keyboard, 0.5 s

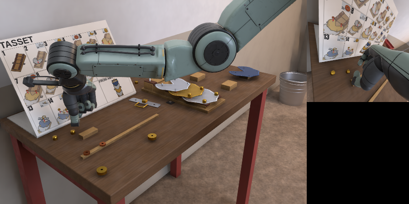R -226 440 787, 1 100 0, -1 0 100, 11, tips 22 34 129, 24 78 130, 8 52 90, -13 49 79. Base. Camera 1277, 0 43 90, 100 1 0

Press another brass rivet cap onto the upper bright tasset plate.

> a10 f2 s10 e1
